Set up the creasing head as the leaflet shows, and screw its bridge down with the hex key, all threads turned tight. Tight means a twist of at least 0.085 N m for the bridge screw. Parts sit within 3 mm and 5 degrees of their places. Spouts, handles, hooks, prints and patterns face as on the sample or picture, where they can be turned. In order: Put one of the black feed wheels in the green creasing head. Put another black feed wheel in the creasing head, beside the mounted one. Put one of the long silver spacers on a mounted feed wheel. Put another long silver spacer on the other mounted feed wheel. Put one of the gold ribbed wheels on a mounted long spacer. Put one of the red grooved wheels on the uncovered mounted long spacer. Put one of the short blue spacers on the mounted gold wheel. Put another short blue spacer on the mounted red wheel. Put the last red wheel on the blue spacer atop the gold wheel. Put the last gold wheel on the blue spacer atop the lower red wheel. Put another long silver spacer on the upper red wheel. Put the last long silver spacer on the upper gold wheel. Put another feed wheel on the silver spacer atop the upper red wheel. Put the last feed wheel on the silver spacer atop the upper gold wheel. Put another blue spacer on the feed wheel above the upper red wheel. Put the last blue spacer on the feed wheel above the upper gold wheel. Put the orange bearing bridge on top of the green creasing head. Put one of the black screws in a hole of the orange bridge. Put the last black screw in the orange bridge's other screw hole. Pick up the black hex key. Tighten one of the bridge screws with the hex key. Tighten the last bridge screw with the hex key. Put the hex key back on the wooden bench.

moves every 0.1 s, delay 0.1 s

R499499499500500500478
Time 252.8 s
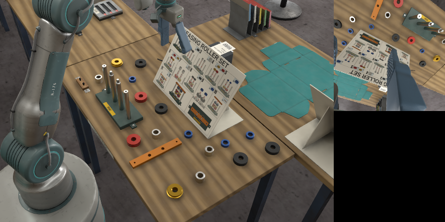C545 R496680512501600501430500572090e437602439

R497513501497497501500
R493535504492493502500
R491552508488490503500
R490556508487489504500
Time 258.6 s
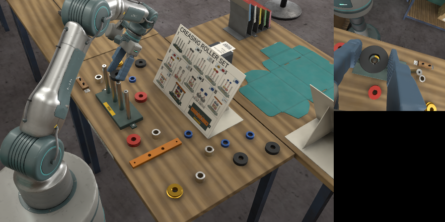C545 R441724527446577465445500584055e440629474

hold
R500505497
R499511496
R499517497
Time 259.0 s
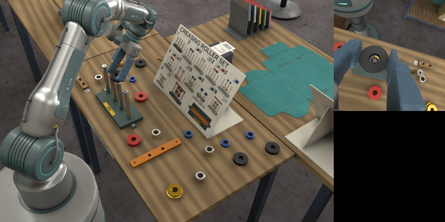C545 R441725526446577465445500584055e440630474

R500522498
R500530498
R500538498
R500542498
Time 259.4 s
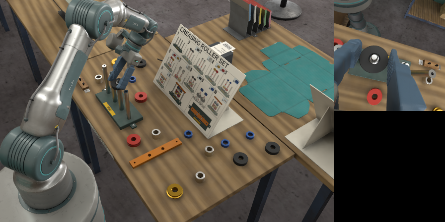C545 R441737526446577465445500584055e442634477

R500542498
R500542498
R500541498
R500535498
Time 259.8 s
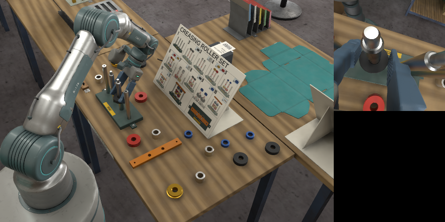C545 R441756526446576465445500584055e444645482

R500527498
R500516498
R500507498500500500510
R500502498500500500503
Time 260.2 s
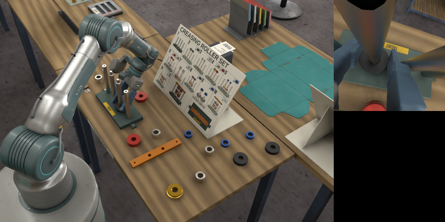C545 R441767526446577465445500584055e446653486

hold
R500498498
hold
hold
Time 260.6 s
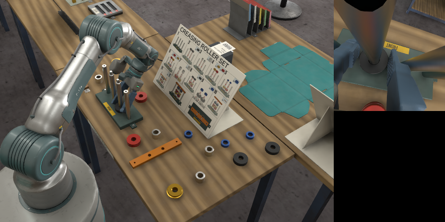C545 R441767526446576465445500584058e446654486

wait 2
R501496499
R503493501
R515477508
R527461514501499500510
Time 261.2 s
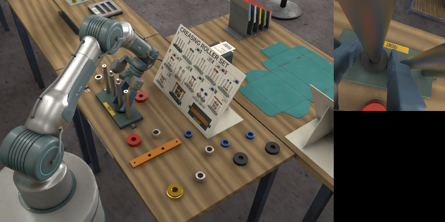C545 R442766527446576464445500584058e446654486

R535462505504496499500
R537474488506491498500
R539488470509485497500
R539498457510481496500
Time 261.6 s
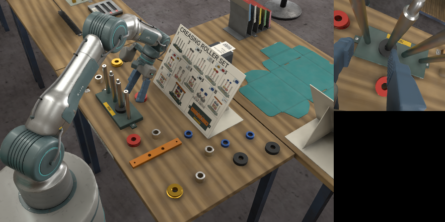C545 R458753527451580465438496578068e450649482

R540503451510479496500
R541503450510478496500
R541503450509477495500
R541503449508477495500
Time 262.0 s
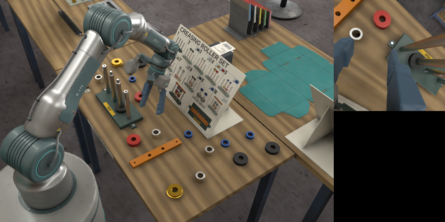C545 R475754506467588465416490554068e454637471

R541503450507477495500
R542503451507477495500
R543503453505476495500
R544503456504476495500
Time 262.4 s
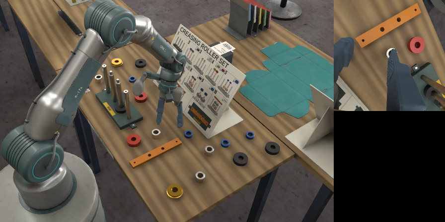C545 R493756485485593467403491521068e458628460

R547503462503476494500
R549503467503476494500
R552503473501476494500
R555503478500476494500
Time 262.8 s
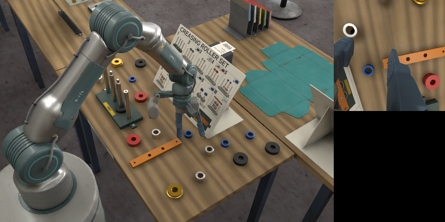C545 R514758470503595470401498485068e464624451

R557503485500476494500
R559503489499476493500
R562503494498476493500
R564503497497476493500
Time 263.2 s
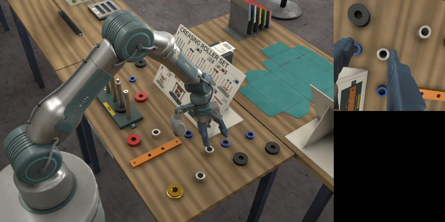C545 R539759464521594473413506452068e471628446

R565502499496477492500
R564502499495477492500
R564502500494477492500
R564502500494477491500
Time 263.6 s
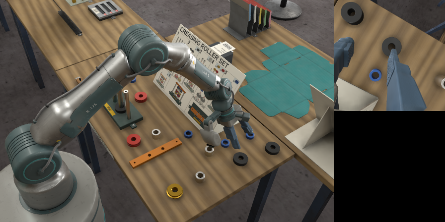C545 R567761463538590477435508424068e480637443

R564502500493478491500
R563501500492478491500
R555501500491478490500
R543500501491480490500
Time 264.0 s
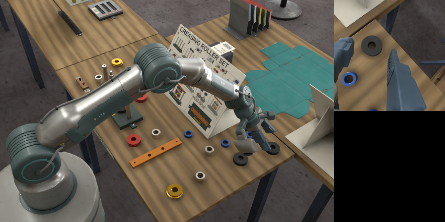C545 R595762462554582483464504407068e489650441

R523498501495488493500
R507498501
hold
hold
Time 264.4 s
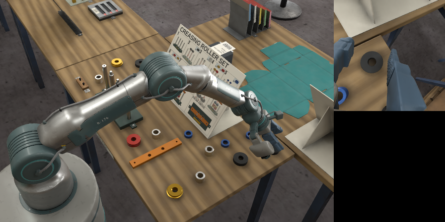C545 R603762462562577486478500402068e493656440

hold
hold
R498498501
hold
R498498501
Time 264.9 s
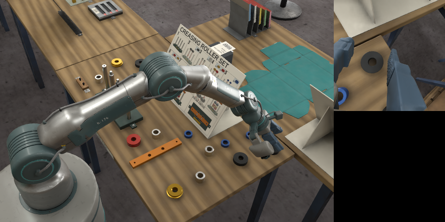C545 R603762463562577486478500402068e493656440

hold
hold
hold
R497507500
R496516501
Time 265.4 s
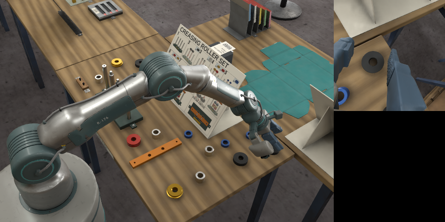C545 R603762463562577486478500402068e493656440

R497520501
R499516500
R499510500
R498505500
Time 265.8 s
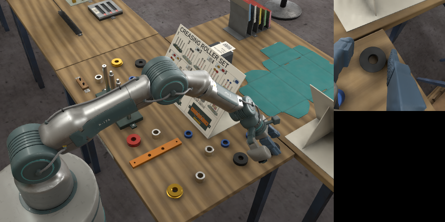C545 R603770463562577486478500402068e494662441

R497502500
R498500500500500500479
hold
hold
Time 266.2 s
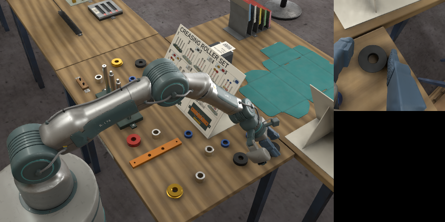C545 R603772463562577486478500402067e495663441

hold
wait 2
R498499499499500500490
R496496499500500500500
R483482500502504502500
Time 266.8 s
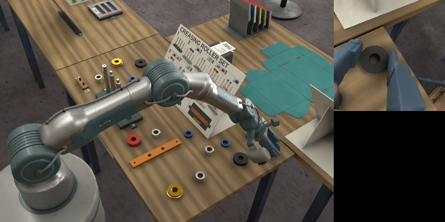C545 R603772463562577486478500402053e495663441

R468466501505509503500
R453461502507514505500
R445466501508518507500
R442470502507520508500
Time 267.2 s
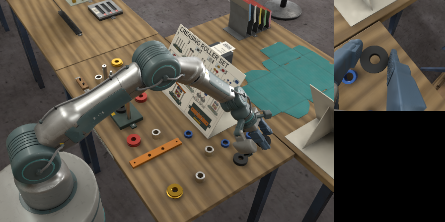C545 R588760464556581484464507407053e488648442

R441471502507520508500
R440471502507520508500
R440470501506520508500
R440470502505521508500
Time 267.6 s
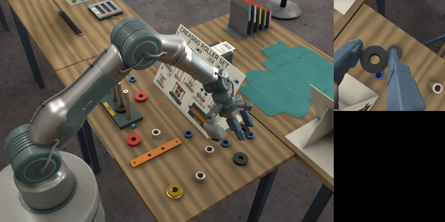C545 R564748464542588479438511423053e476631442

R440470502504521507500
R440470502504521507500
R440470503503521507500
R441470503502521506500
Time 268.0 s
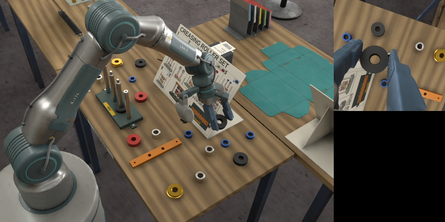C545 R539736465526593474416509446053e463617440

R442471505502521506500
R443474508501522506500
R444478513500522506500
R445482519499522506500
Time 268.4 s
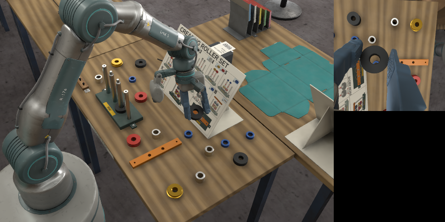C545 R514725468511595471403503475053e450608438

R447484523499521506500
R449488528498521506500
R450491533497522505500
R452496538497522505500
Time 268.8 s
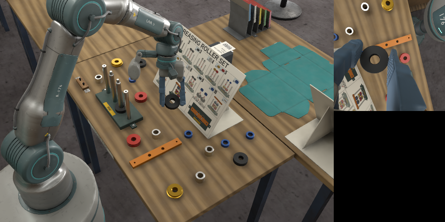C545 R492719479494594468400495506053e444606441

R453499542496521505500
R454501544495521505500
R454501546495521505500
R455501546494520504500
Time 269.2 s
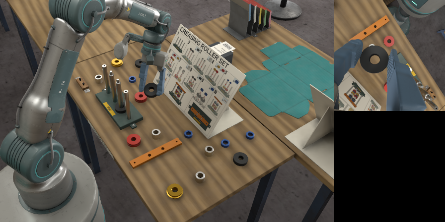C545 R473720497478591465407491537053e441611451

R455502546493520504500
R455502546493520504500
R455501546492520505500
R455501546491520505500
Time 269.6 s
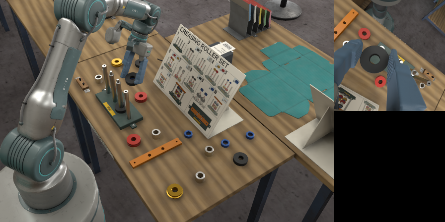C545 R454721517463586464423492563053e440619464

R456502545491519504500
R459505540492517504500
R465507533493515504500
R480505520495509502500
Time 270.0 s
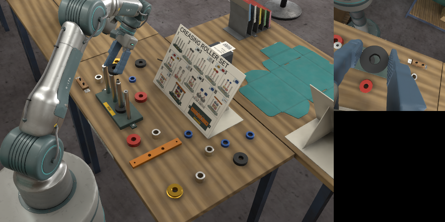C545 R436723536449578465442499581053e437632477

R493501506
hold
R500498498
hold
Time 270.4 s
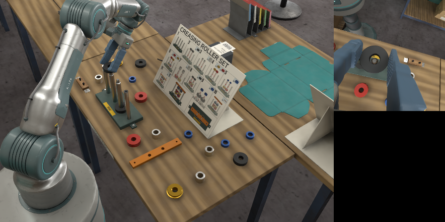C545 R433724539446577465446500584053e436636480

hold
R500499498
R501499497
hold
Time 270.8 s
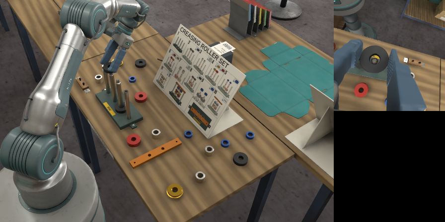C545 R433724539446577465446500584053e436636480

hold
hold
R500504498
R500510498
R499516498
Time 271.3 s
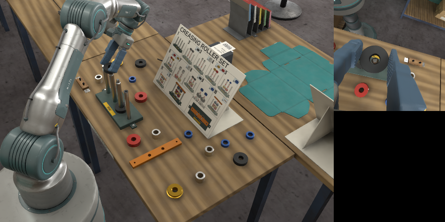C545 R433725539446577465446500584053e437636480

R499520498
R500528498
R500536498
R500539499
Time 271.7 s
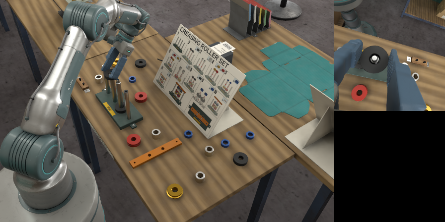C545 R433734539446577465446501584053e437641483

R500538498
R500537498501501500500
R500537498
R500533498
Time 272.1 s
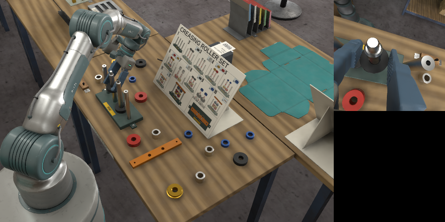C545 R433752539446577465446500584053e439650487

R500527498
R500516498
R499507498500500500510
R499501498500500500505
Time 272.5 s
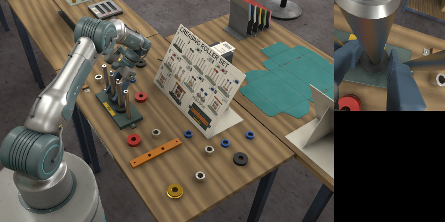C545 R433764539446577466447500584053e441658490

hold
hold
hold
hold
